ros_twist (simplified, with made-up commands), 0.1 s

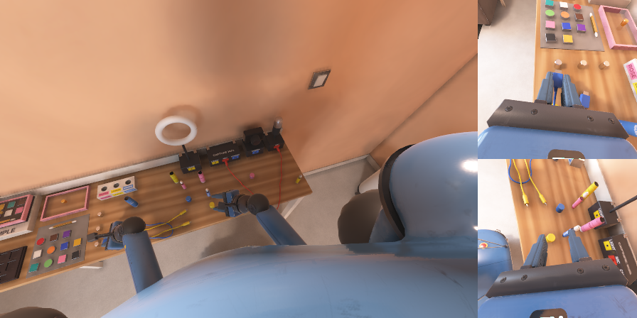R 373 -9 901, 47 61 -64, 85 -10 52, 42. L 367 453 852, 14 75 -65, 98 -18 1, 20. Base. Camera 96 -21 1656, 51 -16 -85, -30 -95 0

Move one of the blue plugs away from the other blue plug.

right_twist: {linear: {x: 0.000, y: 0.000, z: 0.000}, angular: {x: 0.00, y: 0.00, z: 0.00}}
right_gripper: {position: 0.042}
left_twist: {linear: {x: -0.073, y: 0.024, z: -0.052}, angular: {x: -0.01, y: 0.00, z: 0.12}}
left_gripper: {position: 0.000}
cmd_vel: {linear: {x: 0.000, y: 0.000}, angular: {z: 0.00}}
